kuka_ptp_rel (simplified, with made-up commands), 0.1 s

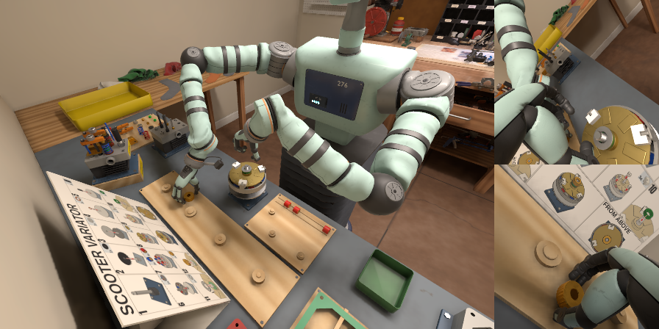R joints 94 58 -109 101 -151 56 -99, 568 -208 14, 0 0 -100, 100 -8 0, 40, tips 12 13 104, 20 65 105, 6 66 105. L joints 71 22 -42 102 105 -100 22, 416 -79 166, 0 0 -100, 0 100 0, 27, tips 13 -12 90, 13 -67 92, 5 -37 62. Torso joints 230. Base. Camera 770 292 580, -52 -54 -66, -70 71 -4

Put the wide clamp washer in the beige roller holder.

R: GRIP(40.5)
L: PTP_REL {A1 -0.85, A2 -0.24, A3 -0.30, A4 -0.03, A5 -0.95, A6 0.43, A7 -0.62}
